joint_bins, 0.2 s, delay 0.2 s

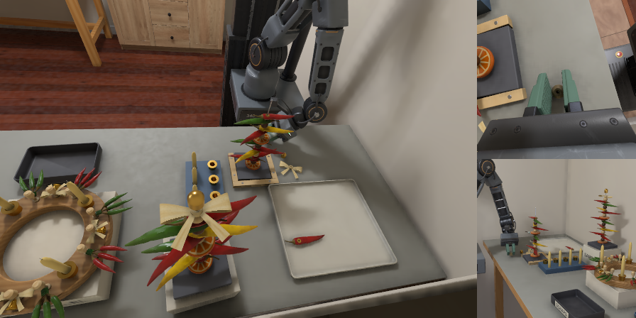R joints -22 24 138 -51 55 -20, 328 -22 835, -5 -71 -71, -100 8 -1, 19. Torso joints 440. Base. Camera 854 -263 1392, -59 18 -78, 13 98 13

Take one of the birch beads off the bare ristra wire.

129 128 128 128 128 128 87 128 128 128 128
